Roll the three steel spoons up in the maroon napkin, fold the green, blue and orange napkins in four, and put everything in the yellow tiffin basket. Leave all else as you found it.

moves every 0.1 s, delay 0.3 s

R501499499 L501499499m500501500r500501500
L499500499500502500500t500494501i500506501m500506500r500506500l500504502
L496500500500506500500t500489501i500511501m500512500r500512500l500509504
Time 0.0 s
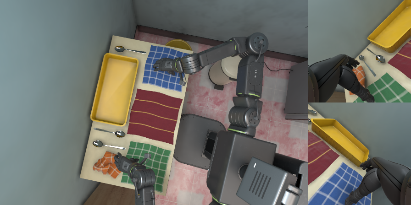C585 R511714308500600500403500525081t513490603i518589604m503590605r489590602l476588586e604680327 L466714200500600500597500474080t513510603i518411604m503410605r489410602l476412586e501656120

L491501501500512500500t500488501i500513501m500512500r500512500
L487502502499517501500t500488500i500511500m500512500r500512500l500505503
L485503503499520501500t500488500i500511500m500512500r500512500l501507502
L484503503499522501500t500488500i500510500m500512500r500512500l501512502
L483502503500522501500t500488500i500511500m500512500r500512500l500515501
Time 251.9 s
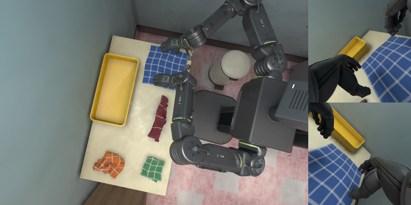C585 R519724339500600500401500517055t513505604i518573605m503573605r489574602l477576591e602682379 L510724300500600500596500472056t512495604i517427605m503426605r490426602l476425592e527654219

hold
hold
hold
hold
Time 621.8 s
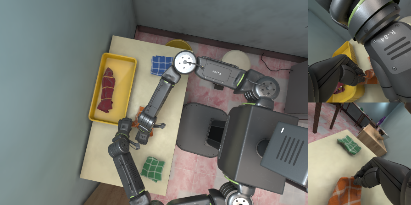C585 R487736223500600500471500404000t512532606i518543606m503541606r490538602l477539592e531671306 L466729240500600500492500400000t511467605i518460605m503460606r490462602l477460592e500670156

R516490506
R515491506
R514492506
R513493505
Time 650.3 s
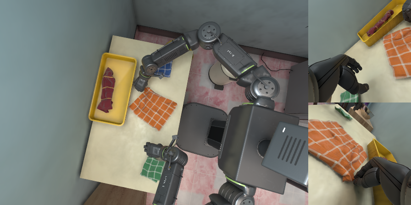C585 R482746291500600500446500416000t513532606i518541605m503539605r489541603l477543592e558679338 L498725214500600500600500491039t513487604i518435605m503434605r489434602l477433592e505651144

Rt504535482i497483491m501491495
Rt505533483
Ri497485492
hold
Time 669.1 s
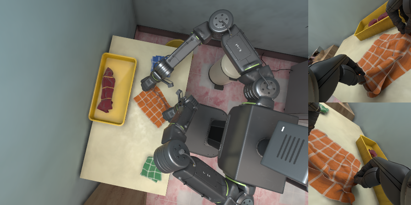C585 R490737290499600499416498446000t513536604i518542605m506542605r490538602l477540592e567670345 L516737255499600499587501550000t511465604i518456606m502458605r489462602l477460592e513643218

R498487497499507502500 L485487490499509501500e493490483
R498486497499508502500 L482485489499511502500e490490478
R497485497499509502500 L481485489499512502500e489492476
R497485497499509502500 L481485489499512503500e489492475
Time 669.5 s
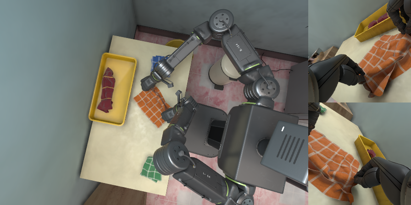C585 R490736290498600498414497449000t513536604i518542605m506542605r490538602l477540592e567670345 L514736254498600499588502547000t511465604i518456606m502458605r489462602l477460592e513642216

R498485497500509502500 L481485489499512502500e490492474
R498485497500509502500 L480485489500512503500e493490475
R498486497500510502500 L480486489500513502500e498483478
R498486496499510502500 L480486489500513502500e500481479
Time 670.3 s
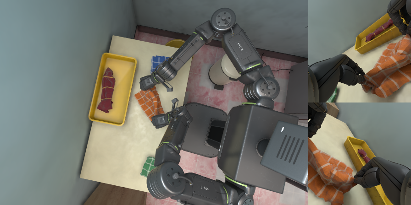C585 R488727288493600498406493468000t514536604i518542606m506542605r490538602l477540592e568668346 L501727247493600498597507522000t511465604i518456606m502458606r489462602l477460592e508634201

R499487495500512502500e493496497 L478488491500515502500e495495469
R499488494500512502500 L478488492500515502500e493501466
R499488494500512502500 L477489492500515502500e494503466
R499488494500512502500 L477489493501515502500e495501466
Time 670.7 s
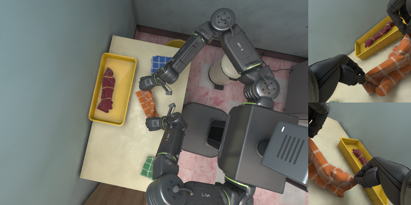C585 R487723287491600498402491480000t514536604i518542606m506541605r490538602l477540592e567668345 L494723245491600499599509506000t511465604i518456606m502458606r489462602l477460592e508629193

R499488494500513501500 L477489493501515502500e496503466
R500489494500513501500 L477489493501515502500e494509462
R500489494500512501500 L477489493501515502500e494513461
R500490494500511502500 L479490493501514502500e495513464
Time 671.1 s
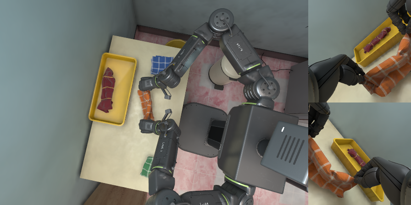C585 R486719286489599499401489493000t514536604i518542606m506541605r490538602l477540592e564667344 L486719242489599501599511489000t511465604i518456606m502458606r489462602l477460592e506629182

R500491495500510502500 L481491494500513502500e497511470
R500493496500508501500 L485492495500510502500e498510476
R500495497501506501500 L489494497500508501500e499508482
Le499507488
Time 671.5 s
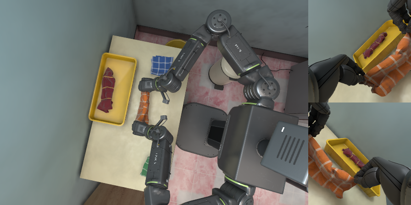C585 R486716284487599501401487507000t514536604i518542606m506541605r490538602l477540592e561666342 L478716241488599503595512473000t511465604i518456606m502458606r489462602l477460592e504632170

hold
R501498499500501500500 L500499499
hold
hold
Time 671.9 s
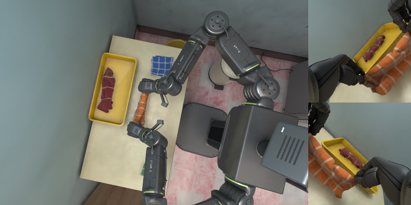C585 R485714283486599502402486515000t514536604i518542606m506541605r490538602l477540592e559666341 L474714239487599504592513463000t511465604i518456606m502457606r489462602l477460592e504634163

hold
hold
hold
L501499500
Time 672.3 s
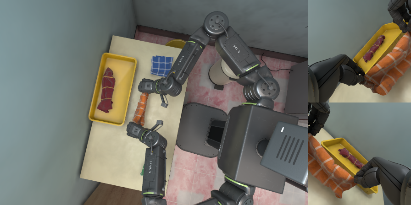C585 R485714283486599502402486515000t514536604i518542606m506541605r490538602l477540592e559666340 L474713239487599505592514463000t511465604i518456606m502457606r489462602l477460592e504635163

hold
hold
R507500498 L507500498
R513500497 L513500496e498506494
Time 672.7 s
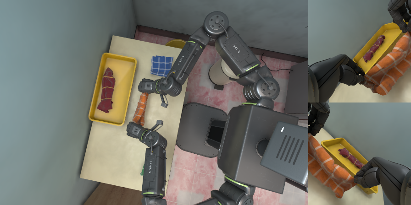C585 R485714283486599502402486515000t514536604i518542606m506541605r490538602l477540592e559666340 L474714239487599505592514463000t511465604i518456606m502457606r489462602l477460592e504635163

R522501495 L521500493e498510489
R528501493e508496506 L527500491
R531501492e508492505 L531502489
R532500492e507486505 L532501490
R533501492e506485504 L533502490
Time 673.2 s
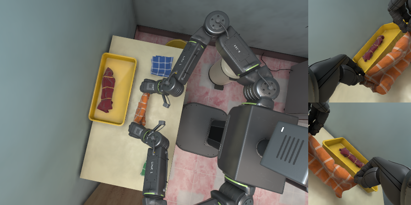C585 R488714282486599502402486515000t514536604i518542606m506541605r490538602l477540592e560666341 L477713239487599505592514463000t511465604i518456606m502457606r489462602l477460592e504636161

R533501492e504482502 L532501490
R530501493e503484501 L530501490
R527501493e502483500 L526501491e501496501
R522501495e501486499 L521501493e501496503
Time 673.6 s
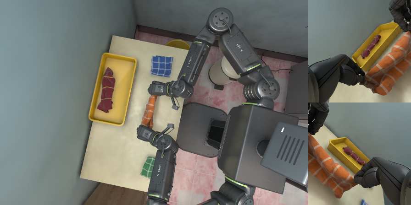C585 R498714280486599502402486515000t514536604i518542606m506541605r490538602l477540592e562663343 L487714236487599505592514463000t511465604i518456606m502457606r489462602l477460592e504637159

R516501496e500488499 L516501495e500496502
R510500498e500492499 L510500497e500498502
hold
hold
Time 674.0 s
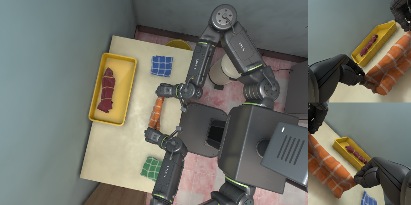C585 R507715278486599502402486515000t514536604i518542606m506541605r490538602l477540592e563657343 L495715233487599505592514463000t511465604i518456606m502457606r489462602l477460592e504636159

hold
hold
hold
hold
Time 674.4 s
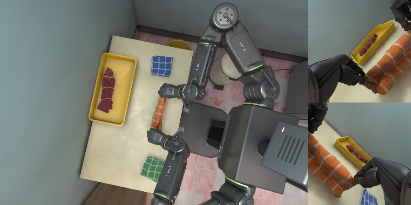C585 R510715278486599502402486515000t514536604i518542606m506541605r490538602l477540592e563655343 L498715232487599505592514463000t511465604i518456606m502457606r489462602l477460592e504636159

hold
hold
hold
hold
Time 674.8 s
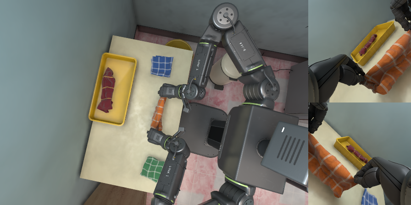C585 R510715278486599502402486515000t514536604i518542606m506541605r490538602l477540592e563655343 L498715232487599505592514463000t511465604i518456606m502457606r489462602l477460592e504636159

hold
hold
hold
hold
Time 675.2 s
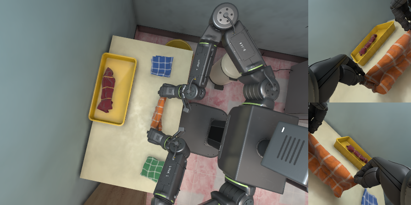C585 R510715278486599502402486515000t514536604i518542606m506541605r490538602l477540592e563655343 L498715232487599505592514463000t511465604i518456606m502457606r489462602l477460592e504636159

hold
R500503499 L500503500
R499507500500500499500e497498498 L499507500500500499500
R497512500499500498500e495496496 L497513500500500498500
R494516501499500497500e493496495 L495516501499500497500
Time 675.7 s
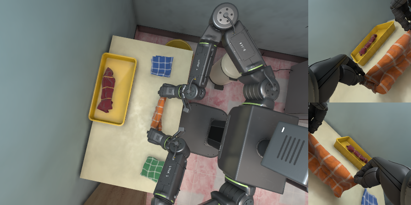C585 R510715278486599502402486515000t514536604i518542606m506541605r490538602l477540592e563655343 L498715232487599505592514463000t511465604i518456606m502457606r489462602l477460592e504636159

R492517501499500497500 L492517502499500497500
R490517503500500497500 L490517502499500497500
R488516504500500497500 L488516503499500497500
R487514504500500497500t503528485 L487514503499500497500
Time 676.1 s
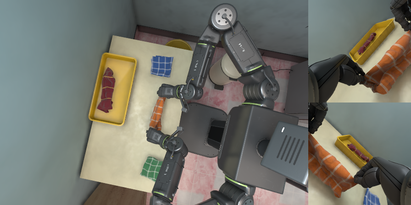C585 R509718278488599502402488515000t514536604i518542606m506541605r490538602l477540592e562655342 L497718232489599504592512463000t511465604i518456606m502457606r489462602l477460592e503638160

R486513503499500497500 L486513504499500497500
R486513503499500497500 L485513504499500498500
R485513504499500497500 L485513504499500498500e496516500
R485513504500500497500 L485514503499500498500e496517500
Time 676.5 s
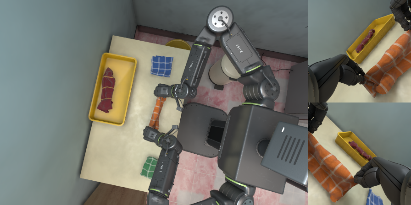C585 R504724279492600501401492515000t514536604i518543606m506541605r490538602l477540592e560656341 L492724234493600503593507463000t511464604i518456606m502457606r489462602l477460592e502641161

R485513504500500497500 L485513503499500497500e496517499
R485513503500500497500e492509495 L485513503499500497500
R485514503500500497500e492509495 L485513504499500497500e496516501
R485514504499501497500 L486514504499500497500e496520500
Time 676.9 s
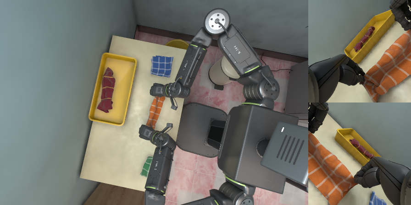C585 R499729280496600500401496515000t514536604i518543606m506541605r490538602l477540592e558658340 L487729235496600501593504463000t511464604i518456606m502457606r489462602l477460592e501645162

R486514504499500497500 L486514504499500497500
R485513504499500497500 L485513503499500497500
R485513504500500497500 L485513504499500497500
R485512504500500497500 L485512504499500497500
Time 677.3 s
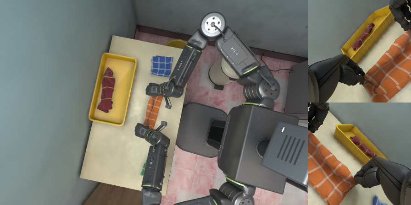C585 R494734282500600500401500515000t514536604i518543606m506541605r490538602l477540592e555660338 L482733236500600500593500463000t511464604i518456606m502457606r489462602l477460592e500650162

R485512504500500497500 L485512504499500497500
R485512504499500497500 L484512504499500497500
R486511503499500497500 L486511503499500497500
R488509503500501497500 L487509503
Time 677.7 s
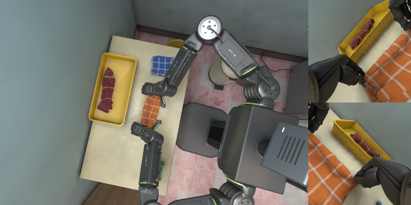C585 R489738283504600499401504515000t514536604i518543606m506541605r490538602l477540592e553662336 L477738238504600498593496463000t511464604i518456606m502457606r489462602l477460592e499654163

R490507502500501498500 L491507502499500498500
R493505501500500498500 L493505502
R496503501 L496503501
hold
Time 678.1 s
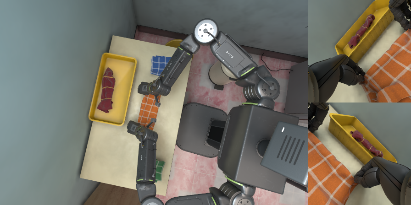C585 R485742284508600499401508515000t514536604i518543606m506541605r490538602l477540592e550664334 L473741239507600497593492463000t511464604i518456606m502457606r489462602l477460592e498657166

hold
hold
R502494499500500501500 L502494499501500501500
R502487499501500502500 L502487499501500502500
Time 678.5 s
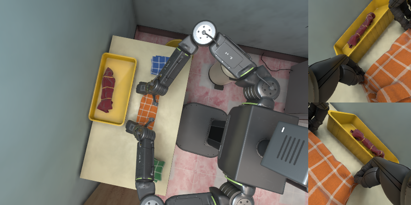C585 R483743285509600498402509515000t514536604i518543606m506541605r490538602l477540592e549665333 L471743239508600496593491463000t511464604i518456606m502457606r489462602l477460592e498658167

R503478499501500504500e504488503 L503479499501500504500e502486495
R504472499501500505500e506485505 L503473499502500504500e503483494
R504469499501500506500e507483505 L503469499502500505500
R503468499501500506500e508487506 L503467499502500505500
R501468499501500506500e508487506 L502467499502500506500
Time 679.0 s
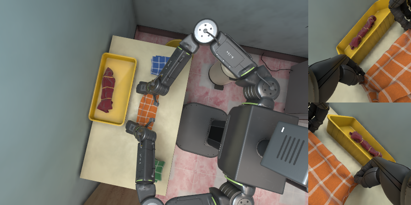C585 R483739284506600499401506515000t514536604i518543606m506541605r490538602l477540592e550663333 L471739239506600497593494463000t511464604i518456606m502457606r489462602l477460592e498656166

R500468500501500506500e506487503 L500468499502500506500
R498467500501500506500 L499468500502500506500
R498467501501500506500 L498468500502501505500
R497467501501500506500 L497467501502501505500
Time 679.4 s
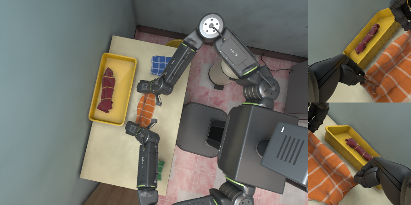C585 R484729284500600500401500515000t514536604i518543606m506541605r490538602l477540592e553658336 L472728239500600500593500463000t511464604i518456606m502457606r489462602l477460592e499650163

R497468501501501506500 L496468501502500506500
R497471500501500505500 L496471501502500506500
R497474500501500505500 L497475501502500505500e504488496
R498480501501500504500 L498480500502500504500e504489497
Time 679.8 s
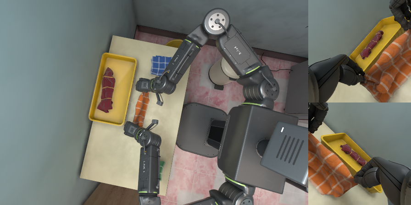C585 R482718285493600501401493515000t514536604i518543606m506541605r490538602l477540592e555654337 L470718239494600502592507463000t511464604i518456606m502457606r489462602l477460592e501645160

R498485501 L499485500
R499491500500500502500 L500490500
hold
R501498499 L500498499
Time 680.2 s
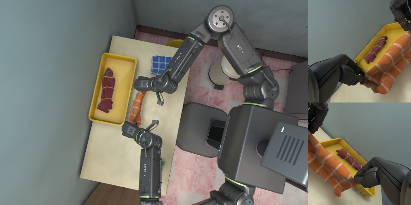C585 R481710285488599502402487515000t514536604i518543606m506541605r490538602l477540592e557651338 L469710240488599504592513463000t511464604i518456606m502457606r489462602l477460592e503641159

hold
hold
hold
hold
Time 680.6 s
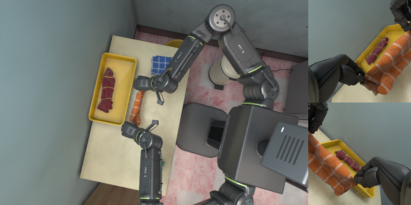C585 R481709285487599502402486515000t514536604i518543606m506541605r490538602l477540592e557650338 L469708240487599505592513463000t511464604i518456606m502457606r489462602l477460592e503640158

hold
hold
hold
hold
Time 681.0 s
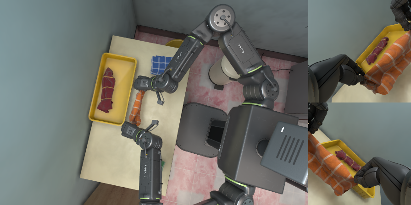C585 R481709285486599502402486515000t514536604i518543606m506541605r490538602l477540592e557650338 L469708240488599505592513463000t511464604i518456606m502457606r489462602l477460592e503640158

hold
hold
hold
hold
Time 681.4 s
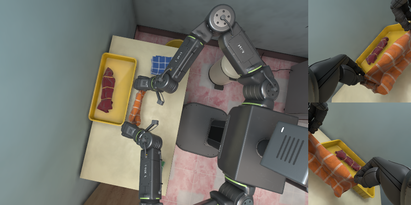C585 R481709285487599502402486515000t514536604i518543606m506541605r490538602l477540592e557650338 L469708240488599505592513463000t511464604i518456606m502457606r489462602l477460592e503640158

hold
hold
hold
hold
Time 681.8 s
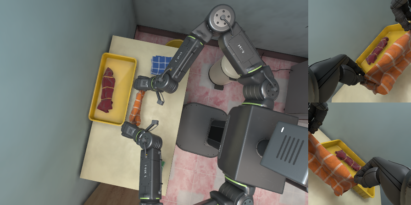C585 R481709285487599502402486515000t514536604i518543606m506541605r490538602l477540592e557650338 L469708240488599505592513463000t511464604i518456606m502457606r489462602l477460592e503640158

hold
R502503499 L503503499
R504507499 L504507499
R507512498 L507512498
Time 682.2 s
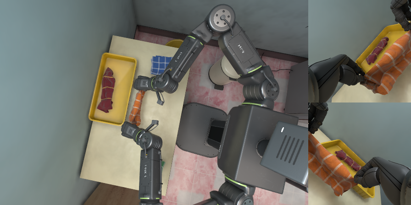C585 R481709285487599502402486515000t514536604i518543606m506541605r490538602l477540592e557650338 L469708240488599505592513463000t511464604i518456606m502457606r489462602l477460592e503640158

R509515498e500506502 L509515497500500501500
R511516497500500501500e500507502 L512517497
R513517496e500509502 L513517496501500501500
R514517496500500501500e500508501 L514516496501500501500
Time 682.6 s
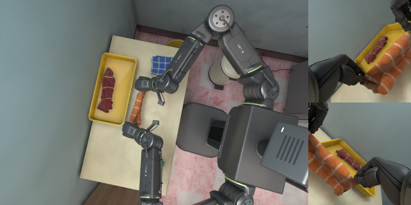C585 R482711285487599502402486515000t514536604i518543606m506541605r490538602l477540592e557651338 L470711239488599505592513463000t511464604i518456606m502457606r489462602l477460592e503641158

R515516496e500510501 L515516496
R516515496500500502500e502510503 L516515496500500501500
R516515496 L516515496500500501500
R516515496500500502500 L516515495501500502500
